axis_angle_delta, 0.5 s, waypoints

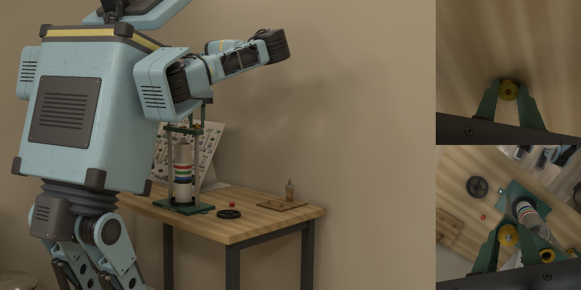R 347 -115 307, 0 0 -100, -56 83 0, 27. L 484 256 16, 0 0 -100, 71 -70 0, 27. Base. Camera -1302 -1255 570, 83 53 -16, 54 -84 0

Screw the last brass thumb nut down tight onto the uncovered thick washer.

right position: 0.0 0.0 0.1; rotation: 0.00 0.00 -1.00 31.8; gripper: 1.7
left position: 0.0 0.0 -0.1; rotation: -0.76 0.64 -0.10 0.4; gripper: 0.0
base: 0.0 0.0 0.0
